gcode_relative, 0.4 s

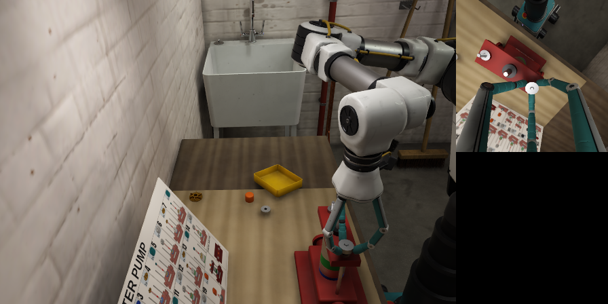R 381 226 222, -1 0 -100, -9 100 0, 24, tips 0 -19 199, 16 8 199, -16 8 199. Camera 560 731 788, 7 -83 -56, -100 -5 -5

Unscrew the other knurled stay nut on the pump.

G91 G1 X-0.7 Y0.2 Z0.2 A0.0 B-0.3 C51.3 S8.4
M100 (thumb) 0.0 -0.3 -0.1
M100 (index) -1.0 -0.9 0.0
M100 (middle) 1.9 -1.0 0.0
